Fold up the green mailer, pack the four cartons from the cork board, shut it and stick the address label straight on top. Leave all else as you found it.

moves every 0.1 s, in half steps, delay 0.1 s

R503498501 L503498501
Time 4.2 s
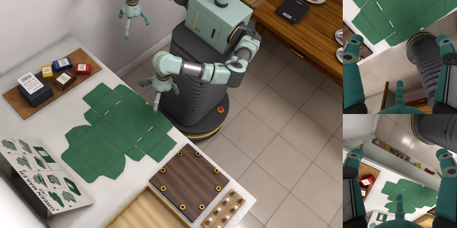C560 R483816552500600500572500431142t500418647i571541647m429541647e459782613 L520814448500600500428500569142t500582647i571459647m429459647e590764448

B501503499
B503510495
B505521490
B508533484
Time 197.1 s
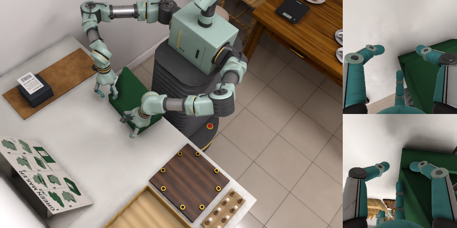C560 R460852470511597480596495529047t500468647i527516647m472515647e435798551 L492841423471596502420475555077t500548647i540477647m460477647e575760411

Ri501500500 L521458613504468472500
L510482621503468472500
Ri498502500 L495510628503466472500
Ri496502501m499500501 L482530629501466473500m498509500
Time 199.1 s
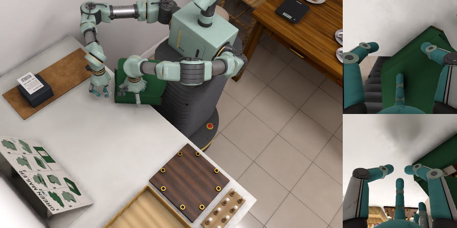C560 R452852471509599486595496530029t500476645i518511644m481511644e436796548 L491843464503600500402503520092t500554646i547473647m453473646e546751437

R448486555494472496500
R454486572491464495500m499501501
R465486582489458496500
R479488584487456500500
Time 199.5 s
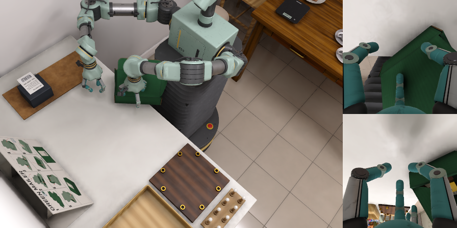C560 R443850479513598485590495543039t500472647i524514646m476514646e435798556 L491843464503600500402503520092t500554646i547473647m453473646e546751437

R495490584483456506500
R509492582480456509500
R519496579477456513500
R526498576478458515500
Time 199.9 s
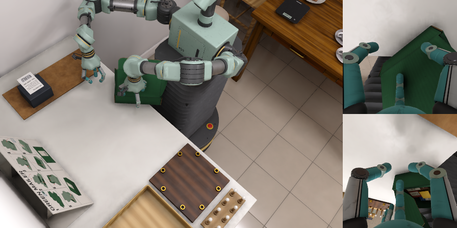C560 R442849492515597479577502563040t500472647i524514646m476514647e435800572 L491843464503600500402503520092t500554646i547473647m453473646e546751437

R533498573478458515500
R543498564483462515500
R558500550487466515500
R571502534491472513500
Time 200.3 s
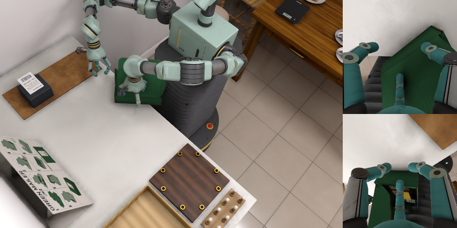C560 R447849503513595471561515578040t500472647i524514646m476514647e438803588 L491843464503600500402503520092t500554646i547473647m453473646e546751436

R579504519494478511500
R579504505495484509500
R576504494
R565504488
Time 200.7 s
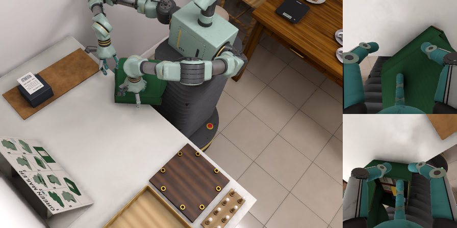C560 R458850506511595469550522584040t500472647i524514646m476514647e439803592 L492843464503600500402503520092t500554646i547473647m453473646e546751436

R543502489
hold
hold
hold
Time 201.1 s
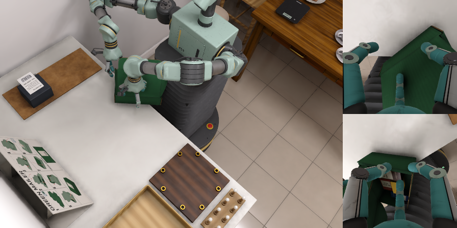C560 R464851504510594469549522584040t500472647i524514646m476514647e438804589 L491843464503600500402503520092t500554646i547473647m453473646e546751436

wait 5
R505508496
R505520491
R506530489
R506534489500502500500
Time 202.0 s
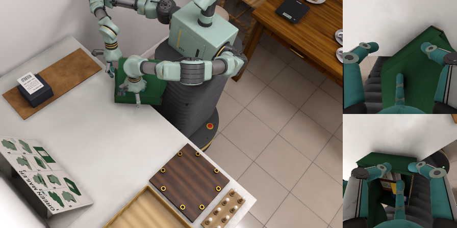C560 R465853503511594469549522584040t500472647i524514646m476514647e438805588 L492843464503600500402503520092t500554646i547473647m453473646e546751437

R506536489
R506534489
R505524491
hold
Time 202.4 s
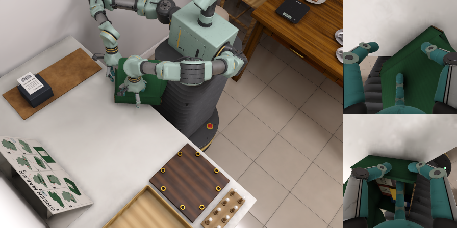C560 R465859502511594469550522584040t500472647i524514646m476514647e438808586 L491843464503600500402503520092t500554646i547473647m453473646e546751437

hold
Rt500504500i497498500m504498500
Rt500512500i490494500m511494500
Rt500512500m511494500
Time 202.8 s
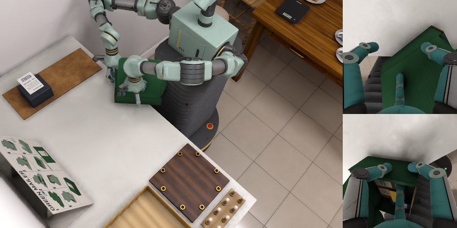C560 R465860501511594469550522584035t500475647i523513646m478513647e438809586 L491843464503600500402503520092t500554646i547473647m453473646e546751437

Rt500510500i490495500m510494500
Rt500508497i490494496m511493495
Rt500517491i479488486m522487485
Rt500522486i473485479m529483476
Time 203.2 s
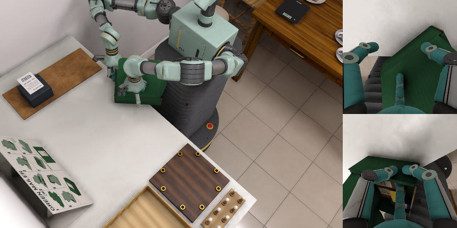C560 R465860501511594469550522584011t500487646i511505645m487508647e438809586 L492843464503600500402503520092t500554646i547473647m453473646e546751437

Rt500518488i480492486m527483478
Rt500518488i482497489m528480475
Rt500517489i480493485m528481476
Ri479493484m528480475
Rt500518489
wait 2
L504494494t500496500i497502499m504502500
L508476461t500488500i490506499m511506500
L515458423502500504500t500488500i490506500
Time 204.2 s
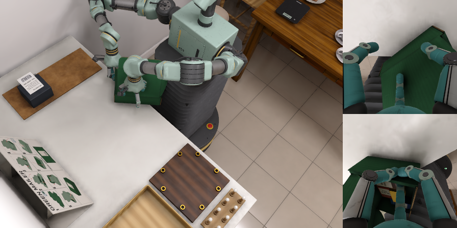C560 R465860501511594469550522584004t500490644i506499641m488508646e438809586 L491843464503600500402503520090t500553646i546473647m454474646e546751436

R502496499 L529452390505502511500t500488500i489506500m510506500
L541456373509506520500t500488500i490506500m510506500
Rt500517489i480493485 L551466367513510527500t500499500i499501500m501501500
L556474364514512531500t500491498i488507497m512507497
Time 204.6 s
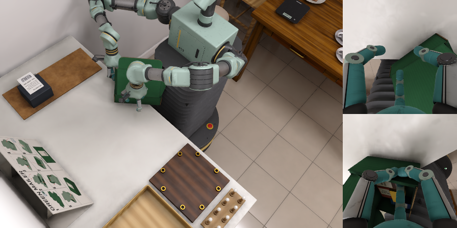C560 R465860501511594469550522584004t500490644i506499641m488508646e438809586 L494837450499600502402498521060t500537647i534481647m467481646e556749428

L559478365514514535500t500496500i497501500m503501500
L559480365514514535500i496502501m503502501
L561480364515514537500t500492498i490506497m510505497
L561480364515512537500t500481493i476514489m524514489
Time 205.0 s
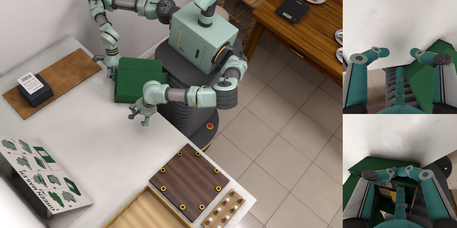C560 R465860501511594469550522584004t500490644i506499641m488508646e438809586 L502834429482598511406479527048t500532646i528484646m472484646e580754413

L563480363517512536500t500502501i502499501m498499501
L559482369516512535500
L544486405512510525500e571550478
L525492444
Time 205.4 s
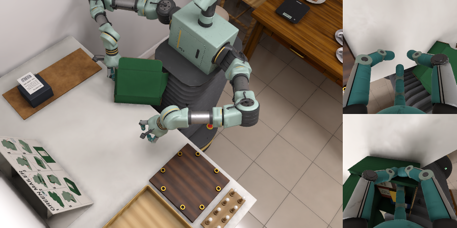C560 R465860501511594469550522584004t500490644i506499641m488508646e438809586 L511831409464591521414459530036t500528646i522488645m478487645e601765403

Rm529481475 L510494480
hold
hold
hold
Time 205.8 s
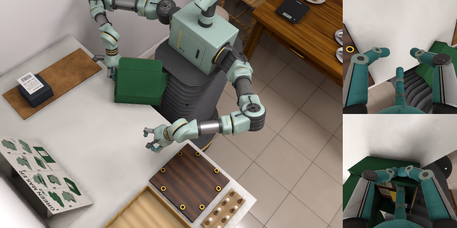C560 R465860501511594469550522584004t500490644i506499641m489508646e438809586 L513830402459588524418453531047t500532647i527484647m473484647e606768402

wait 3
R502496504
Rt499516490m529481474
hold
hold
R492498502501508502500
R482498499501516502500
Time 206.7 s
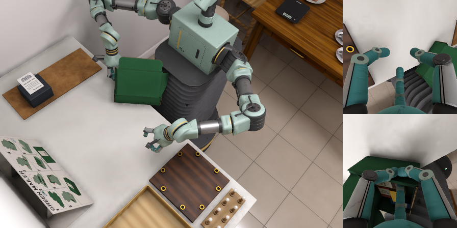C560 R465860501511594469550522584004t500490644i506499641m489508646e438809586 L513830402459588524418453531047t500532647i527484647m473484647e606768402

R472498497500522500500t499517490i479493484m530480473
R470500496500526500500
R473500495500528500500
R477500493500530500500
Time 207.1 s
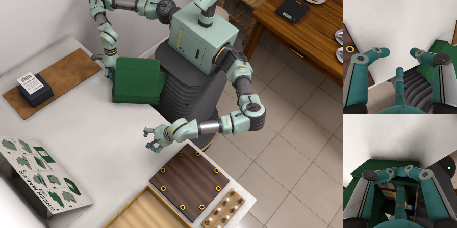C560 R462860501507595468558522578004t500490644i507498641m490509645e438809587 L513830402459588524418453531047t500532647i527484647m473484647e606768402

R480498490500530500500t499517489m527479475
R480498490500532500500t500520487i478494484
R482498489500532500500i477495483m525478476
R482498489501534502500i476495483m524477476
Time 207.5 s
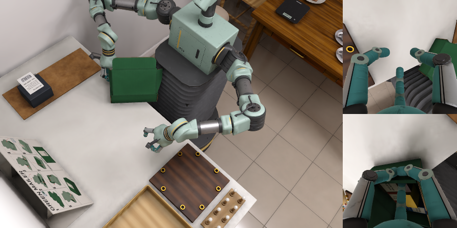C560 R458860499502595468570522568004t500490644i507497640m493510644e438809586 L513830402459588524418453531047t500532647i527484647m473484647e606768402

R483498486501534502500
R484498485501534502500
R485498481498532501500m523476477
R486498480500532500500
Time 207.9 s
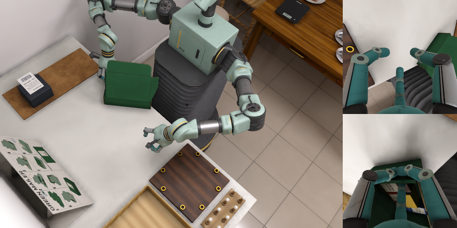C560 R455860497496595468581522554004t500490644i507497640m492510644e437809583 L513830402459588524417453531047t500532647i527484647m473484647e606768402

R488498475500532500500i475496482
R491498471501534502500
R492498468501534502500m523476477
R492498468500532500500
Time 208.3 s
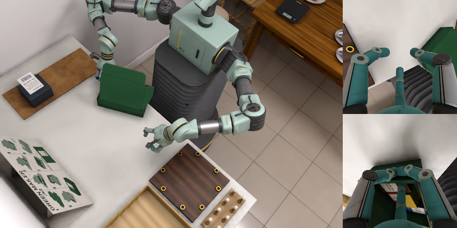C560 R452860494491595469589521540004t500490644i507497640m492509644e436809578 L513830402459588524418453531047t500532647i527484647m473484647e606768402

R494498478500524500500
Rm522475477
Ri475497482
hold
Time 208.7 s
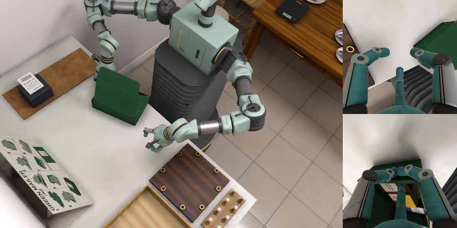C560 R451860489487595471594521526004t500490644i507497640m492509644e436808573 L513830401459588524418453531047t500532647i527484647m473484647e606768402

hold
hold
Ri474497481m522475477
hold
R500498500m522474477
Rt500520486i474498481
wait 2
R505498491501510502500t500521486i473497480m523473476
R507498481501520502500
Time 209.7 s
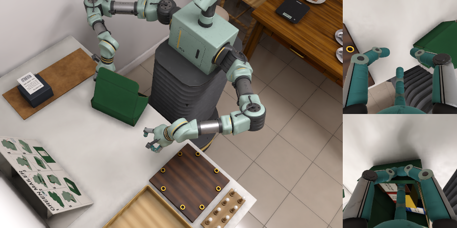C560 R451860489487595471594521526004t500490644i507497640m492509644e435808573 L513830402459588524418453531047t500532647i527484647m473484647e606768402

R509498472501528502500m523473475
R510498469500532500500m522473476
R510498469500532500500i473498480m522473477
R510498469500532500500
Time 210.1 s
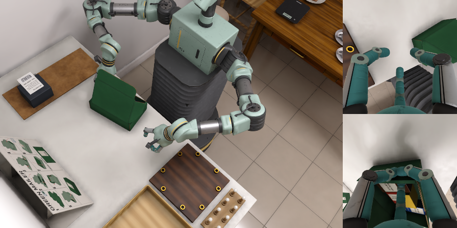C560 R452860486483595473597522515004t500490644i507497640m492509644e435808567 L513830402459588524418453531047t500532647i527484647m473484647e606768402

R510498469501532502500
R510498469501532502500t500517490i479495485m520480483
Rt500506497i492499496m507492496
R506498489t500499500i501500500m499500500
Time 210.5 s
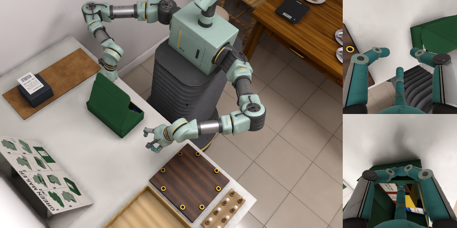C560 R453860481479595476598522498004t500490644i507497640m491509644e435806558 L513830402459588524418453531047t500532647i527484647m473484647e606768402

R503498497500506500500t500498500i501501500m498501500
Rt500498500i502502500m497501500
Rt500497499i503503500m496501500
Rt500487501i515512504m486505501
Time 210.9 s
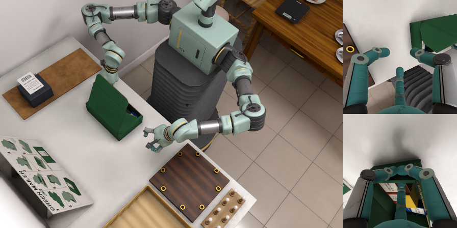C560 R453860479477595478597522492009t500486645i509496640m490511645e435805555 L513830402459588524418453531047t500532647i527484647m473484647e606768402

Rt500485501i520519505m481507501
Rt500487502i517518505m480507502
R501498502i507509502m484505501
R501498502498498501500i501503501m489503501
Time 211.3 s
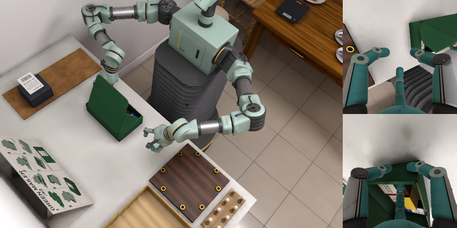C560 R453860479477595478597522492043t500472646i526513645m474516645e435805555 L513830402459588524418453531047t500532647i527484647m473484647e606768402

R502498504498490501500
R500498504500480500500t500499500m498501501
R500496504500472500500m501500501
R500496504500468500500m504500501
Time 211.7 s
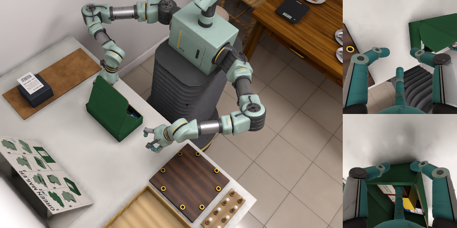C560 R453860479478595476597522496053t500469647i528516646m464518646e435806556 L514830401459588524418453531047t500532647i527484647m473484647e606768402

R501496506500468500500m506499500
R501494506500468500500m507498500
R502490508500470500500
R502482510498474501500
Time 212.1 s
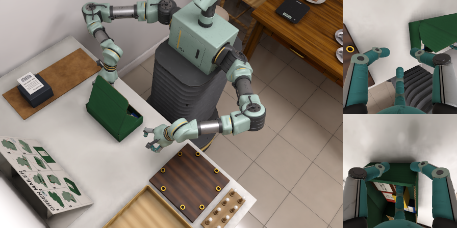C560 R453860480482595473597522512050t500468647i527516646m469517647e435808560 L513830402459588524418453531047t500532647i527484647m473484647e606768402

R505466515498482501500
R507452521500490500500
R504442527498500496500
R495440533498508492500
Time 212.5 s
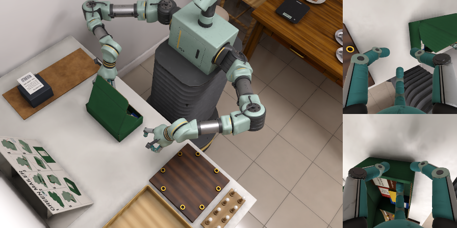C560 R454857482485594471595522524048t500468647i527516646m472516647e435806563 L513830402459588524418453531047t500532647i527484647m473484647e606768402

R479444540496516482500
R464448547495524476500
R452452549492528468500
R445452543493528466500
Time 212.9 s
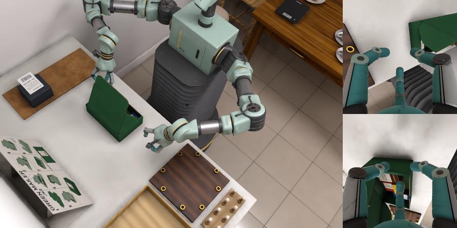C560 R452848487490595470597516517048t500468647i527516646m472516647e435801570 L514830401459588524418453531047t500532647i527484647m473484647e606768402

R438450524492522464500
R434446500491514462500
R429442469491504460500
R426440444488496459500
